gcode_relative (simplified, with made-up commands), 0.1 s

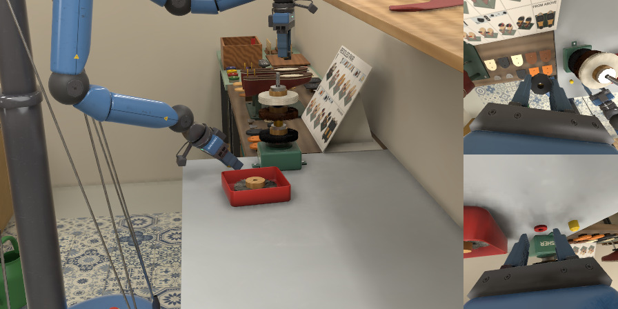R 442 -125 40, 68 17 -71, -24 97 0, 50. L 679 76 309, 0 0 -100, -54 -84 0, 38. Base. Camera -56 -1913 682, 25 91 -32, 96 -28 -4

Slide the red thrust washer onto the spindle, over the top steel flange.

T1 G91 G1 X9.7 Y2.8 Z-6.2
T2 G91 G1 X0.0 Y0.0 Z0.0 A0.0 B0.0 C0.0 S28.5
